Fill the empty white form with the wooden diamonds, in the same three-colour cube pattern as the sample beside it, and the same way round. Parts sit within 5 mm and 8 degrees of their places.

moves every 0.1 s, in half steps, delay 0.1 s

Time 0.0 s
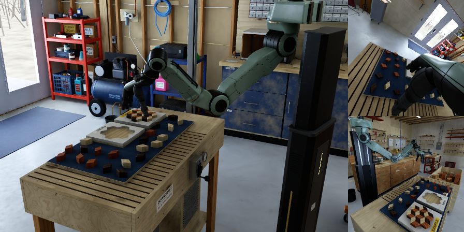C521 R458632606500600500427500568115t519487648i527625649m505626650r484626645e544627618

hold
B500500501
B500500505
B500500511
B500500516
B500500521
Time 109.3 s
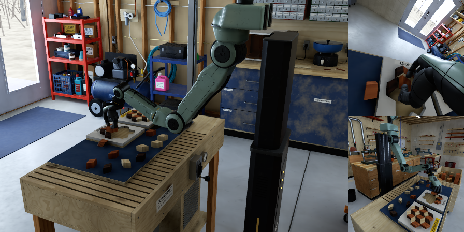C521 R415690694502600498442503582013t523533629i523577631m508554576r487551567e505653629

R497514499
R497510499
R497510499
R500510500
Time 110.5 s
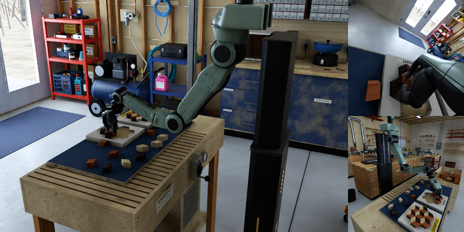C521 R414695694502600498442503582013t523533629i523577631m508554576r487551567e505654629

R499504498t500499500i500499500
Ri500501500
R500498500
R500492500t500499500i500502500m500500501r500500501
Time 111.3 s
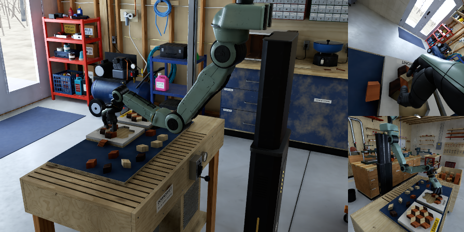C521 R414691694502600498442503582021t523528629i522585631m508552585r487550574e505653629

R500474500i500500499r500499506
R502486499m500501503r500499504
hold
R500500500
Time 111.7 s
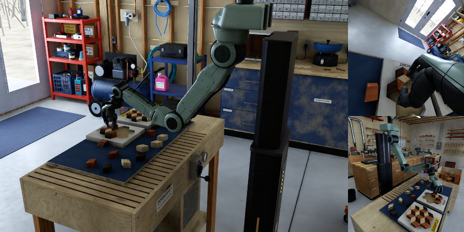C521 R414688694502600498442503582022t523528628i523584630m508553590r487548579e504653629

hold
Ri500501501
Rt516508504i499511505m499500506r500500502
Rt543530500i500537510m498513538r500499519
Rt556553487i503565499m497564560r496530556
Rt542568468i510569483m498616533r492591555
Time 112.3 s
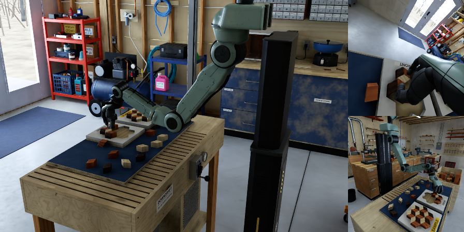C521 R414688694502600498442503582020t553544632i521610640m507557616r487546592e504653630

Rt506568459i510547477m500615491r492616520
Rt492545468i509517488r495594479
Rt486524484i504506494m501515489r499533483
Rt493505499i498490510m500490508r500507494
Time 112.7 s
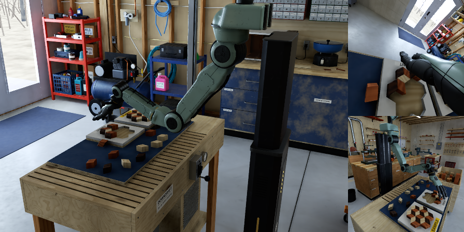C521 R414688694502600498442503582036t576619590i533668620m506681625r478666624e504653630

Rt496485511i490456529m499443525r501477514
Rt488466517i489416533m500394501r504418515
Rt475451511i494409518m502395461r508388475
Rt461446496i500433501m503435444r508413445
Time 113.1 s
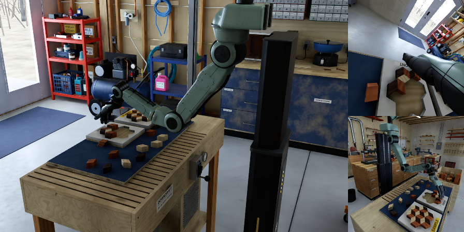C521 R414688694502600498442503582000t563600604i522607653m505592644r480609643e504653630

Rt470462493i501470496r505465445
Rt482478496r501495474
Rt493495498i500497499m500499493r500500491
R499500498t498498498i500495499
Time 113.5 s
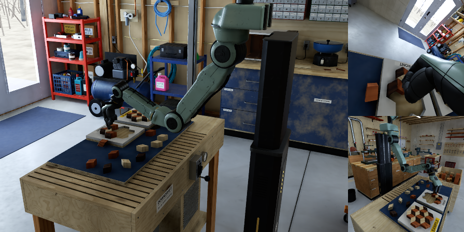C521 R414688694502600498442503582000t530555599i523562650m508553594r487548583e504653630

R498500489i500497499
R495500477501500502500
R490504454504500502500
R486506438i500498500
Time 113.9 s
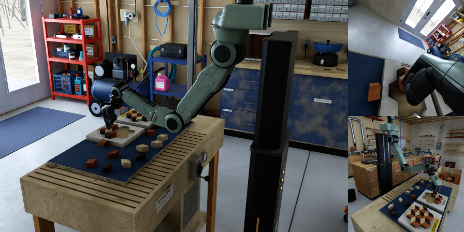C521 R413688692501600498442503582000t528553597i523558649m508553590r487548580e505653628

R487508446501500502500i500499500
R492512465501500502500i500499500
R495508484i500501500
R498506497
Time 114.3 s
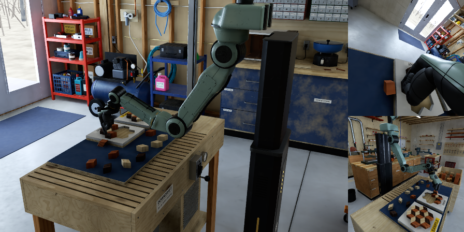C521 R410690680500600500442500582000t528553597i523558649m508553590r487548580e506656622

R501512502
R502518499
R500518500
R500516500
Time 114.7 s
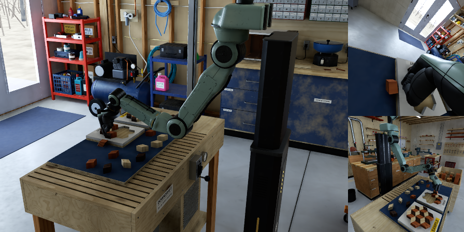C521 R410693680500600500442500582000t528552597i523556649m508553590r487548580e507657622

R501512502
R500508500
hold
hold
